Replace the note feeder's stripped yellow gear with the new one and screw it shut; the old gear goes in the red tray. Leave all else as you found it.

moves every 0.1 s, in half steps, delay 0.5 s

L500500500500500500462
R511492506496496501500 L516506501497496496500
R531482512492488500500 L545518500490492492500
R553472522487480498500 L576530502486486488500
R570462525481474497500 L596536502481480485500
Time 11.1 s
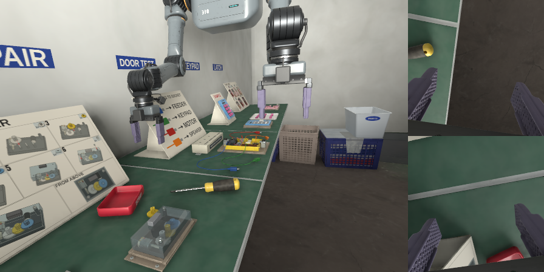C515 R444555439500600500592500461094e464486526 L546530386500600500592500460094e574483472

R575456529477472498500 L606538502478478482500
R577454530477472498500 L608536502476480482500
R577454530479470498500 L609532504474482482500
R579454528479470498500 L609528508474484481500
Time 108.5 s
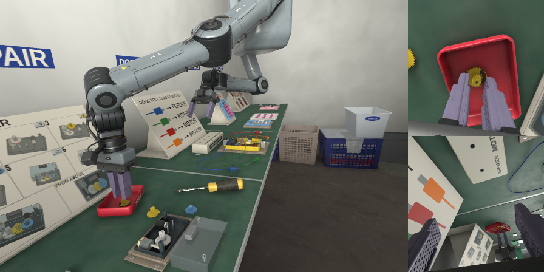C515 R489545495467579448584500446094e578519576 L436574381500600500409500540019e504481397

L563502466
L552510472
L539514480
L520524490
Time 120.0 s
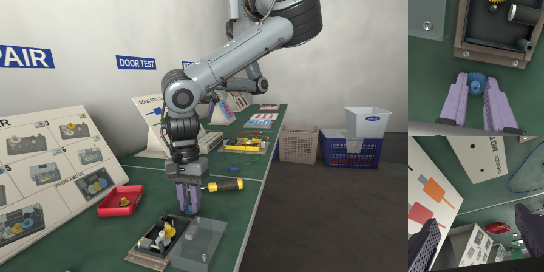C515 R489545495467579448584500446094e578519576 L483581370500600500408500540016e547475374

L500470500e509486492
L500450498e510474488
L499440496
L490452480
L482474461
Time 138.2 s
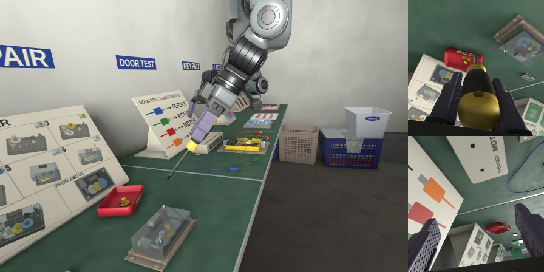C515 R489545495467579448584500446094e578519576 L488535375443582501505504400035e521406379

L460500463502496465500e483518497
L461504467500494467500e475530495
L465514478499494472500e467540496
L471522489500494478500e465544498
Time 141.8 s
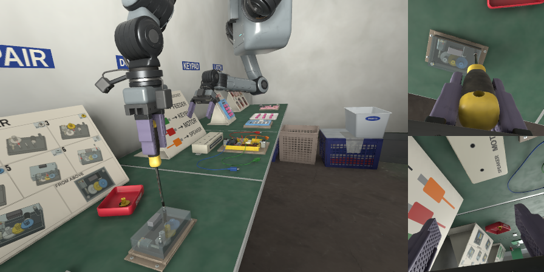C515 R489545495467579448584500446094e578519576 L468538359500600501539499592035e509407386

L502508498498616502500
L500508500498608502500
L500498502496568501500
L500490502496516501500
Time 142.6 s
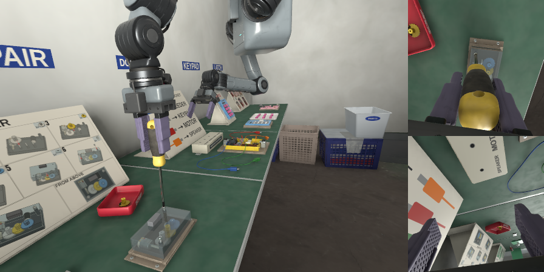C515 R489545495467579448584500446094e578519576 L469538359500600501586500449035e504406391

L500500500500384500500
L500500500500386500500
L498498500500386502500
L500500500500384500500
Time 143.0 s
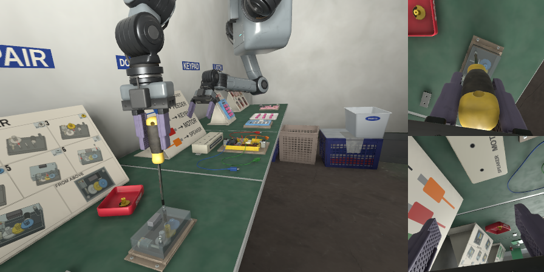C515 R489545495467579448584500446094e578519576 L469536359500600500599500490035e506405389

L500500500500384500500
L500500502500386500500
L500500502500386500500
L500500500500384500500
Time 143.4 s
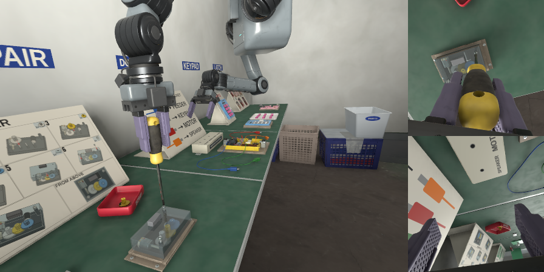C515 R489545495467579448584500446094e578519576 L469536359500600500571500571035e514408382

L498500498500384500500
L498500500500384498500
L500500500500384498500
L500500500500386500500
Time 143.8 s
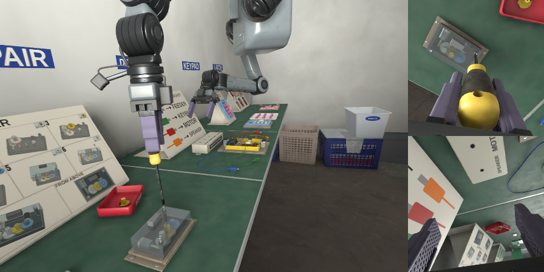C515 R489545495467579448584500446094e578519576 L469536359500600500490500599035e522413376

L500500500500386500500
L500500500500384500500
L500500498500384500500
L500500500500384500500
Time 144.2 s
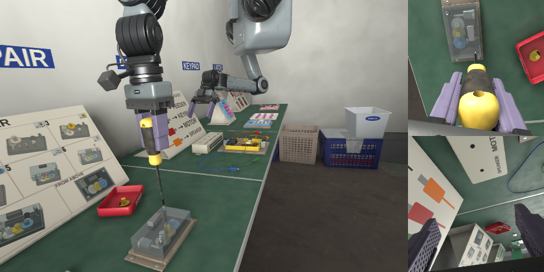C515 R489545495467579448584500446094e578519576 L468536359500600500416500554035e526420372

L500500500500384500500
L498500500500392500500e498502500
L500500500500434500500
L498498500500478500500
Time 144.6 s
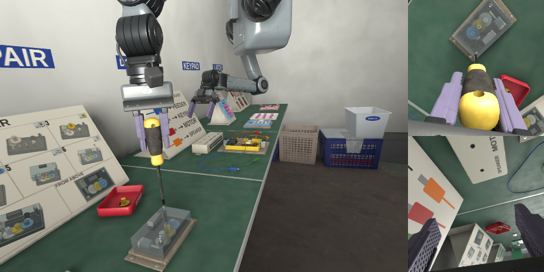C515 R489545495467579448584500446094e578519576 L469536359500600500405500470035e530425370

hold
hold
hold
L502502498
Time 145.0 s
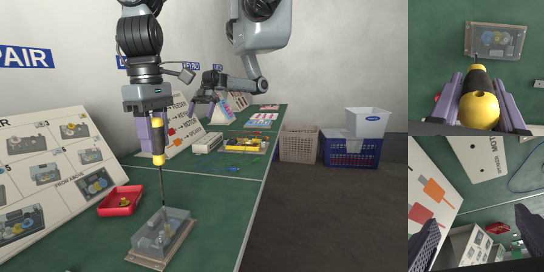C515 R489545496467579448584500446094e578519576 L469536359500600500457500410035e531427370

L502510498
L502518500500508500500
L498512500500548500500
L500508500500592500500
L502508502498612502500
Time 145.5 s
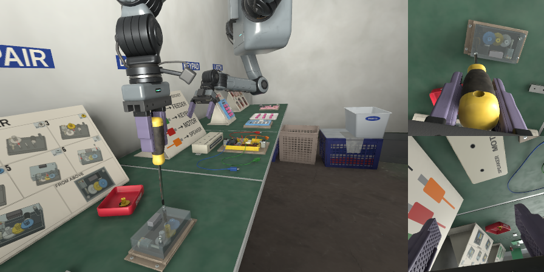C515 R489545495467579448584500446094e578519576 L468536359500600500460500408035e531427370

L502508502498614502500
L502508502500616500500
L502508502500616500500
L502508502498616500500
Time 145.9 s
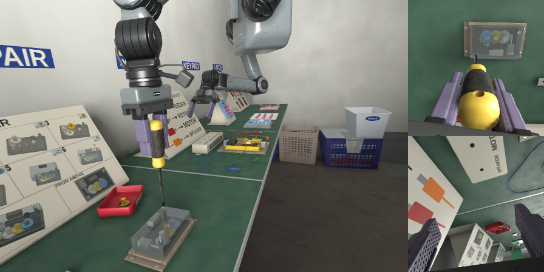C515 R489545495467579448584500446094e578519576 L468538359501600501438501421035e529426370

L502508502498616500500
L502508502500616500500
L504508501500616500500
L504508501500616500500
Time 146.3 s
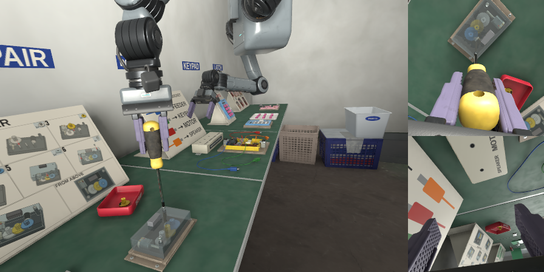C515 R488545495467579448584500446094e578519576 L468538359500600500400500497035e526422372

L504508501498616498500
L504508501498616498500
L506508499498616498500
L506508499498616500500
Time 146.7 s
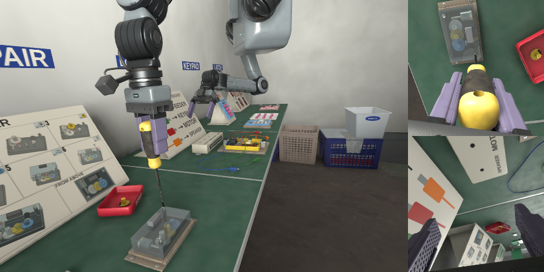C515 R488545495467579448584500446094e578519576 L468538359500600500433500575035e521416376

L506508499498616498500e470490524
L504508499496616499500e480498514
L504508497496616499500e487502509
L503508495496616501500e489500508
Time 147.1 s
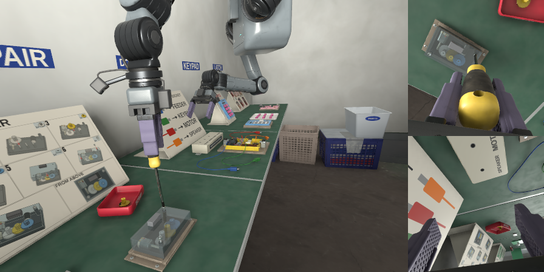C515 R488545495467579448584500446094e578519576 L468538359500600501515499599035e515410381

L503508495498616500500e479498516
L502508498498616500500e465496529
L502506498496608501500
L502498500496568501500
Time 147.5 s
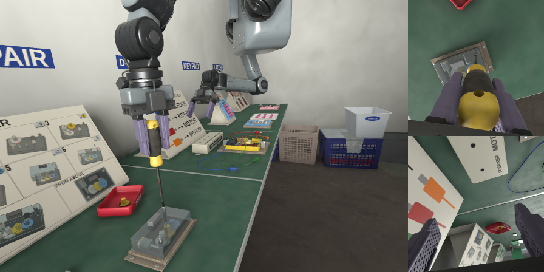C515 R488545495467579448584500446094e578519576 L468538360500600501586499551035e510407385

L500488498498516500500
L500488498498456500500
L502494498500410500500
L500500500500392500500
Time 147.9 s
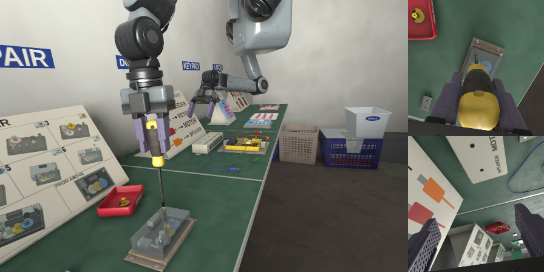C515 R489545495467579448584500446094e578519576 L468538359500600501594500467035e506406389

L500500500500390500500
L500498500500390500500
L500498500500388500500
L498500500500388500500
